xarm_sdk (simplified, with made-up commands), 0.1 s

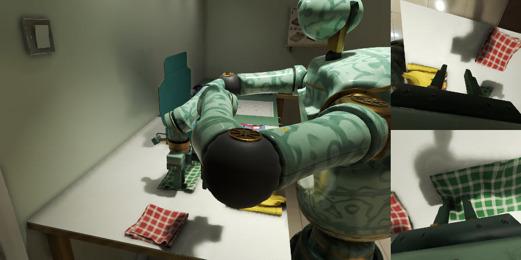R 526 67 794, 1 1 -100, 2 -100 -1, 29. L 383 207 895, -1 0 -100, 100 1 -1, 42. Base. Camera 284 767 1266, 24 -90 -37, -97 -26 0
right.set_servo_cartesian([525.9, 66.6, 793.7, -179.5, -0.4, 0.9])
right.set_gripper_position(223)
left.set_servo_cartesian([382.8, 207.0, 894.8, -179.5, -0.1, 90.3])
left.set_gripper_position(326)
base.move(0.0, 0.0, 0.0)

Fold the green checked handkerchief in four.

right.set_servo_cartesian([526.1, 63.6, 790.1, -179.6, -0.3, 0.9])
right.set_gripper_position(200)
left.set_servo_cartesian([383.2, 207.0, 894.7, -179.5, -0.1, 90.3])
